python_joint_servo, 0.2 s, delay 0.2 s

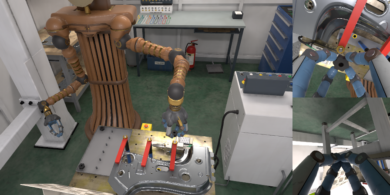R joints 12 -22 20 112 61 -79 -116, 467 -279 -6, 58 58 -58, -7 74 67, 6, tips 0 -14 178, 11 -2 179, 1 11 178, -10 -1 179. L joints 67 88 -84 74 86 -95 160, 712 631 356, 0 0 -100, 89 -46 0, 35, tips 0 27 178, 28 0 178, 0 -27 179, -27 0 179. Torso joints 242. Base. Camera 1513 615 1233, -78 -12 -62, -12 99 -5
right.servo_j([0.216, -0.383, 0.348, 1.953, 1.070, -1.378, -2.019])
right.gripper.move(0.006)
right.move_thumb(0.000, -0.014, 0.178)
right.move_index(0.011, -0.002, 0.179)
right.move_middle(0.001, 0.011, 0.178)
right.move_ring(-0.010, -0.001, 0.179)
left.servo_j([1.161, 1.529, -1.460, 1.283, 1.495, -1.663, 2.784])
left.gripper.move(0.035)
left.move_thumb(0.000, 0.027, 0.178)
left.move_index(0.028, 0.000, 0.178)
left.move_middle(0.000, -0.027, 0.179)
left.move_ring(-0.027, 0.000, 0.179)
torso.move(0.242)
base.move(0.000, 0.000, 0.000)

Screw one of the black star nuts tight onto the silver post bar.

right.gripper.move(0.000)
right.move_thumb(0.000, -0.012, 0.177)
right.move_index(0.007, -0.002, 0.177)
right.move_middle(0.001, 0.008, 0.176)
right.move_ring(-0.006, 0.000, 0.177)
left.servo_j([1.153, 1.521, -1.461, 1.266, 1.487, -1.659, 2.832])
left.gripper.move(0.020)
left.move_thumb(0.000, 0.020, 0.174)
left.move_index(0.018, -0.001, 0.173)
left.move_middle(-0.002, -0.016, 0.173)
left.move_ring(-0.016, 0.000, 0.173)
